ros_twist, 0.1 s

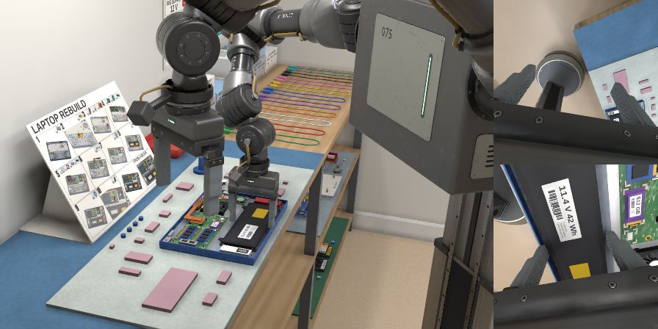R 241 -403 40, 0 1 -100, 82 -57 0, 84. L 531 123 370, 0 0 -100, 34 -94 0, 110. Base. Camera 742 981 766, -31 -88 -37, -95 31 4

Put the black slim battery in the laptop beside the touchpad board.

right_twist: {linear: {x: 0.002, y: -0.002, z: 0.030}, angular: {x: 0.00, y: 0.00, z: 0.00}}
right_gripper: {position: 0.094}
left_twist: {linear: {x: 0.000, y: 0.000, z: 0.000}, angular: {x: 0.00, y: 0.00, z: 0.00}}
left_gripper: {position: 0.110}
cmd_vel: {linear: {x: 0.000, y: 0.000}, angular: {z: 0.00}}
